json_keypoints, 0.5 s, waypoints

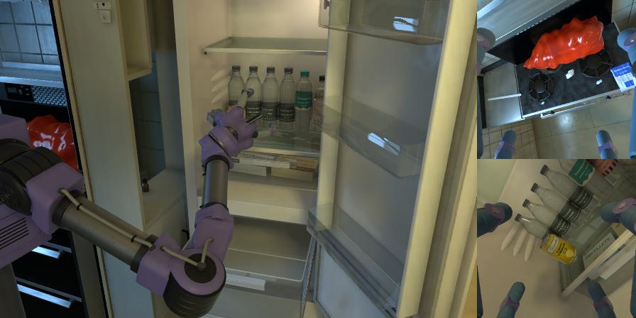R 695 -368 1271, 97 25 -4, -9 17 -98, 153, tips 0 -87 179, 86 0 179, 0 86 179, -86 0 179. L 468 674 1475, 65 22 -73, 45 -88 13, 195, tips 0 110 179, 110 0 179, 0 -110 179, -110 0 179. Camera -399 -982 1674, 79 46 -39, 50 -87 -2
{"right": {"points": [579.1, -397.8, 1276.5, 702.8, -382.7, 1356.4, 687.7, -353.1, 1186.3], "thumb": [0.0, -86.9, 178.9], "index": [86.4, 0.0, 178.6], "middle": [0.0, 86.0, 178.5], "ring": [-86.0, 0.0, 178.5]}, "left": {"points": [390.2, 647.7, 1562.5, 516.2, 578.8, 1489.0, 419.2, 769.0, 1460.3], "thumb": [0.0, 109.8, 178.8], "index": [109.9, 0.0, 178.8], "middle": [0.0, -109.9, 178.8], "ring": [-109.9, 0.0, 178.8]}}

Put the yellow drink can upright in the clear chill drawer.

{"right": {"points": [660.3, -365.4, 1311.3, 807.8, -351.4, 1310.1, 699.9, -302.6, 1183.1], "thumb": [0.0, -87.1, 178.8], "index": [86.3, 0.0, 178.5], "middle": [0.0, 86.3, 178.5], "ring": [-86.3, 0.0, 178.5]}, "left": {"points": [390.3, 647.9, 1562.6, 516.2, 578.9, 1489.2, 419.4, 769.1, 1460.4]}}
